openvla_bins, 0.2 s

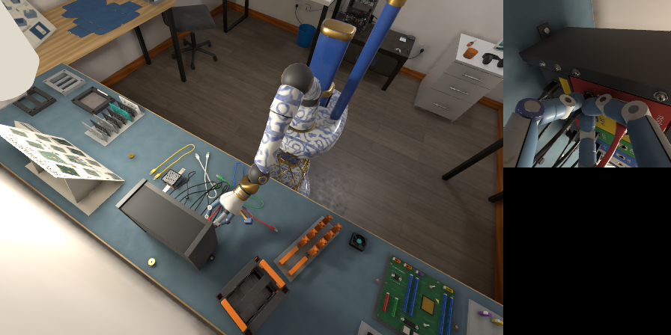R -145 205 831, -68 72 14, -61 -46 -64, 2, tips 0 -12 145, 2 1 139, -11 7 145. Base. Camera 953, 7 -52 -85

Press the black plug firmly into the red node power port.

128 128 129 128 128 128 8 128 122 130 133 130 130 121 134 131 128 128 128
